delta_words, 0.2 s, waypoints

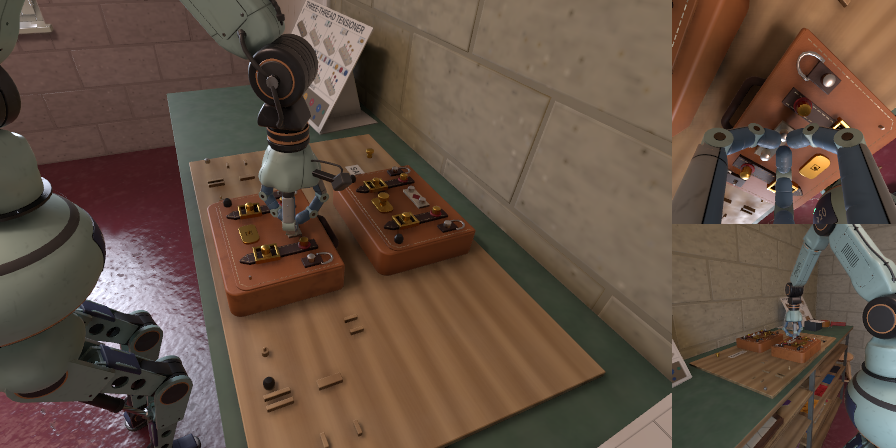R -59 415 512, 1 100 0, -87 1 -49, 8, tips 0 -12 133, 10 6 133, -11 6 133. Base. Camera 503, 2 63 78, 100 -3 0

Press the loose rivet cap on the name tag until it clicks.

R down 2 close 8t500504500i495497500m505497500 B500500500
